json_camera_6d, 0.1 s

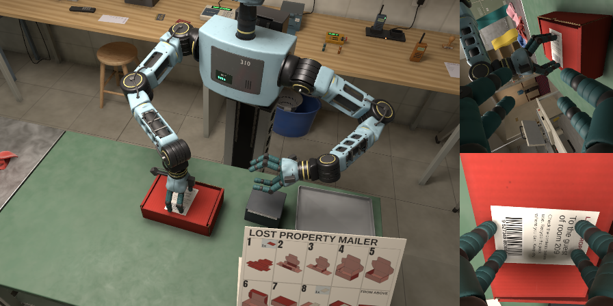R -166 152 1170, -4 69 73, 25 -70 67, 81, tips 19 -49 131, 19 48 131, -19 49 131, -19 -43 131. L 81 69 1095, -96 10 26, 22 85 47, 49, tips 18 33 131, 19 -33 131, -19 -33 131, -19 33 131. Base. Camera 1882, 5 -67 -74
{"right": {"position": [-0.166, 0.152, 1.170], "rotation": [-0.968, -0.210, 0.139, 0.248, -0.696, 0.674], "gripper": 0.081, "thumb": [0.019, -0.049, 0.131], "index": [0.019, 0.048, 0.131], "middle": [-0.019, 0.049, 0.131], "ring": [-0.019, -0.043, 0.131]}, "left": {"position": [0.081, 0.069, 1.095], "rotation": [0.171, -0.512, 0.842, 0.220, 0.853, 0.474], "gripper": 0.049, "thumb": [0.018, 0.033, 0.131], "index": [0.019, -0.033, 0.131], "middle": [-0.019, -0.033, 0.131], "ring": [-0.019, 0.033, 0.131]}, "base": [0.000, 0.000, 0.000]}

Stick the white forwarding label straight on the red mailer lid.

{"right": {"position": [-0.166, 0.149, 1.169], "rotation": [-0.961, -0.233, 0.152, 0.274, -0.699, 0.661], "gripper": 0.078, "thumb": [0.019, -0.047, 0.131], "index": [0.019, 0.047, 0.131], "middle": [-0.019, 0.048, 0.131], "ring": [-0.019, -0.054, 0.130]}, "left": {"position": [0.081, 0.070, 1.095], "rotation": [0.169, -0.512, 0.842, 0.219, 0.853, 0.475], "gripper": 0.050, "thumb": [0.018, 0.032, 0.131], "index": [0.019, -0.033, 0.131], "middle": [-0.019, -0.033, 0.131], "ring": [-0.019, 0.033, 0.131]}, "base": [0.000, 0.000, 0.000]}
